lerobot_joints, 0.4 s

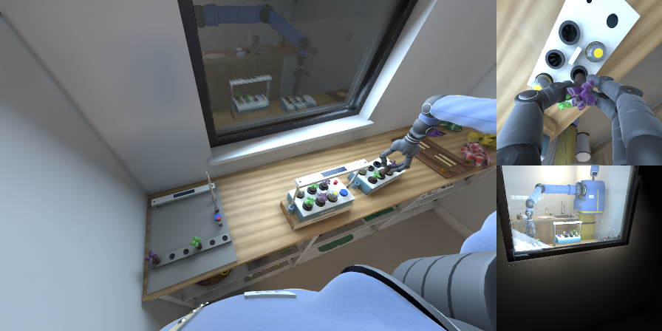R joints 100 78 -124 68 -68 10 -143, 603 -927 171, 0 0 -100, -72 -70 0, 21, tips 0 -21 176, 15 21 178, -15 23 178. Torso joints 930. Base. Camera 133 -29 885, 66 -14 -74, -21 -98 -1
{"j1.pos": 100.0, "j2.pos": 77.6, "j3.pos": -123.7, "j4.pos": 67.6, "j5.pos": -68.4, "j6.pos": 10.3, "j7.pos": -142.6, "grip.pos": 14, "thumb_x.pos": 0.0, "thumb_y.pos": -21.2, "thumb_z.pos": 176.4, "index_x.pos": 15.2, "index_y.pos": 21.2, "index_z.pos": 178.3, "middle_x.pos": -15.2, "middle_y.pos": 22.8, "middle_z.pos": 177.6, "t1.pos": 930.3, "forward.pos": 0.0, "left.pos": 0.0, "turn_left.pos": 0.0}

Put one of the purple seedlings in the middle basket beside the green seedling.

{"j1.pos": 96.6, "j2.pos": 76.3, "j3.pos": -123.9, "j4.pos": 67.9, "j5.pos": -65.1, "j6.pos": 8.3, "j7.pos": -140.0, "grip.pos": 4, "thumb_x.pos": 0.0, "thumb_y.pos": -17.1, "thumb_z.pos": 175.2, "index_x.pos": 15.2, "index_y.pos": 17.0, "index_z.pos": 177.0, "middle_x.pos": -15.2, "middle_y.pos": 20.0, "middle_z.pos": 176.8, "t1.pos": 930.3, "forward.pos": 0.0, "left.pos": 0.0, "turn_left.pos": 0.0}
